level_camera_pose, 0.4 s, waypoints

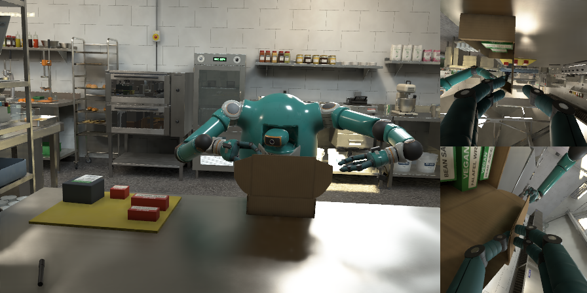R 150 319 1546, 88 12 -46, 35 -82 45, 0, tips 0 -8 145, 12 8 146, -12 5 146. L 452 332 1474, -94 32 9, -9 1 -100, 28, tips 0 23 146, 12 -22 147, -12 -22 147. Base. Camera 530, 1 18 98, 100 -3 0
R537580637588512454535418545000t500500500i500500500m500500500 L613583619406532509491501400028t500500500i500500500m500500500 B500500500

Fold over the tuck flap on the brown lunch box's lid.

R537583634586512451547446570000t500511494i500490496m500492497 L613583618406532509491501400028
